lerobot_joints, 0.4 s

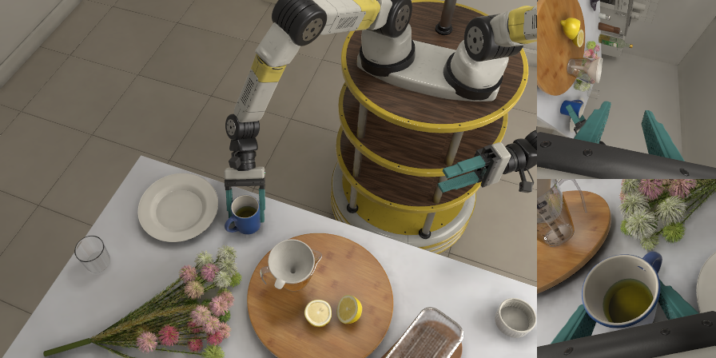R joints 16 52 -20 100 103 41 37, 713 -337 45, 66 28 -70, 39 -92 0, 77. L joints 40 32 8 134 97 77 97, 562 150 288, 67 -74 0, 0 0 100, 50. Camera 1422 131 1437, -50 -27 -82, -40 92 -6
{"right_j1.pos": 16.0, "right_j2.pos": 52.3, "right_j3.pos": -19.9, "right_j4.pos": 100.3, "right_j5.pos": 103.5, "right_j6.pos": 41.3, "right_j7.pos": 37.1, "right_grip.pos": 70, "left_j1.pos": 39.7, "left_j2.pos": 32.0, "left_j3.pos": 8.3, "left_j4.pos": 134.5, "left_j5.pos": 97.1, "left_j6.pos": 77.1, "left_j7.pos": 96.9, "left_grip.pos": 45}

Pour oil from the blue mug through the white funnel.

{"right_j1.pos": 14.2, "right_j2.pos": 48.6, "right_j3.pos": -21.4, "right_j4.pos": 100.9, "right_j5.pos": 99.4, "right_j6.pos": 41.2, "right_j7.pos": 41.1, "right_grip.pos": 61, "left_j1.pos": 39.7, "left_j2.pos": 32.0, "left_j3.pos": 8.3, "left_j4.pos": 134.5, "left_j5.pos": 97.0, "left_j6.pos": 77.1, "left_j7.pos": 96.9, "left_grip.pos": 45}
